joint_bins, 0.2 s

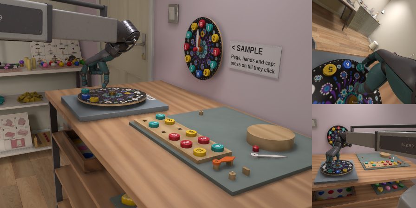R joints -22 84 248 40 -98 -111, 624 364 87, -4 9 -100, -69 72 9, 60, tips 15 10 122, 24 85 123, 6 85 123, -9 32 79, -19 32 71. Torso joints 705. Base. Camera 137 -738 350, 55 79 -27, 82 -57 2

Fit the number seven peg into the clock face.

128 128 130 128 125 121 164 128 128 128 128 128 128 128 128 128 128 128 128 128 128 128 128 128 128 128
